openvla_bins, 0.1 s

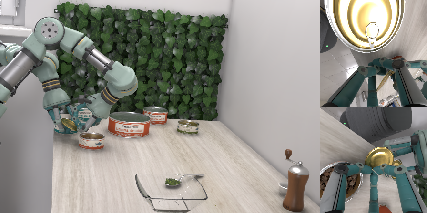R -278 69 1699, -69 64 33, -9 -53 84, 4, tips 0 -13 131, 5 3 133, -9 6 132. L -326 87 1726, 29 96 1, 83 -25 50, 7, tips 0 6 139, -21 12 127, 0 -5 137. Camera 523, 10 -97 -22

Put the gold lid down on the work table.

128 128 128 128 128 128 0 128 128 128 127 127 127 129 127 127 128 128 128 128 128 128 28 128 128 128 128 128 128 128 128 128
